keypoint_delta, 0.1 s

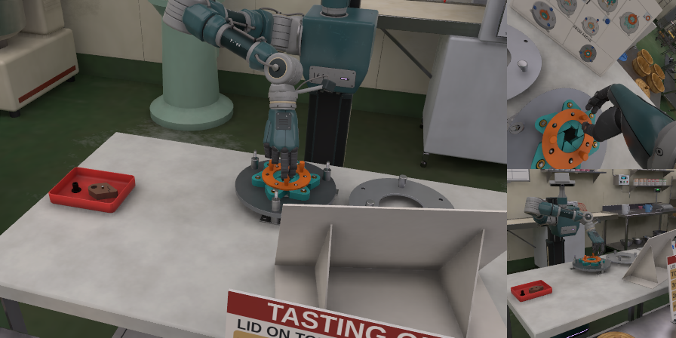R 91 605 994, 2 99 15, -3 15 -99, 24, tips 15 27 124, 23 66 126, 6 66 125, -10 40 58, -22 41 52. Base. Camera 718, 1 52 85, 100 -2 0

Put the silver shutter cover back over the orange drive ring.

R500498501500500505500502495t500498500i500503500m500503500r500500504l501499505 B500500500
